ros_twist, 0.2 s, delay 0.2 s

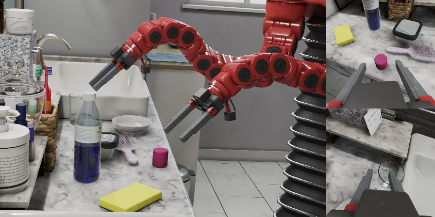R 748 -486 1035, 59 -41 -69, -53 -85 6, 36. L 830 -119 985, 72 -30 -63, -38 -93 0, 68. Camera 1957 628 1400, -79 -56 -25, -59 80 7

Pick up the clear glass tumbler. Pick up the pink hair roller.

right_twist: {linear: {x: 0.054, y: -0.034, z: -0.096}, angular: {x: 0.00, y: 0.00, z: 0.00}}
right_gripper: {position: 0.036}
left_twist: {linear: {x: 0.077, y: -0.033, z: -0.090}, angular: {x: 0.01, y: 0.01, z: -0.01}}
left_gripper: {position: 0.064}
